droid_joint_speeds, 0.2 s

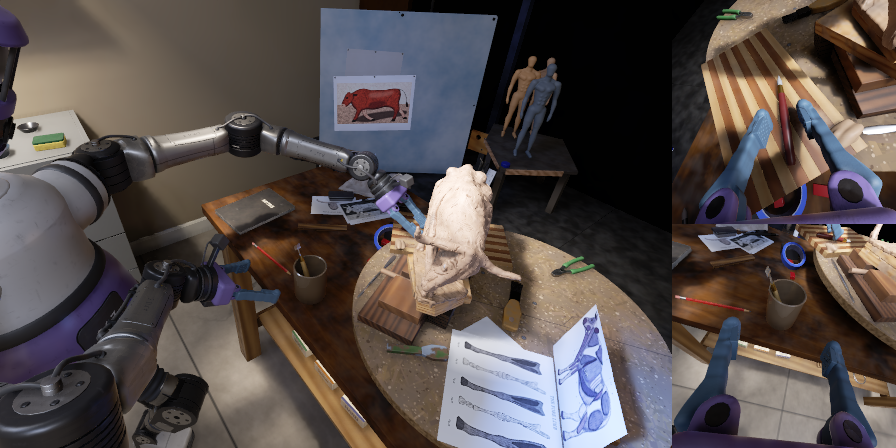R joints 99 4 -110 117 22 -55 -83, 409 157 135, 56 66 -50, 76 -65 0, 100. L joints 89 50 -96 60 -68 31 -24, 752 404 143, 75 -30 -59, -37 -93 0, 32. Torso joints 162. Camera 638 -401 736, -10 79 -60, 99 15 4

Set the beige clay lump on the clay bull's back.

[0.00, 0.00, 0.00, 0.00, 0.00, 0.00, 0.00, 0.00, 0.64, 0.28, -0.78, 0.94, -1.14, -0.39, 1.81, 0.52, 0.000]
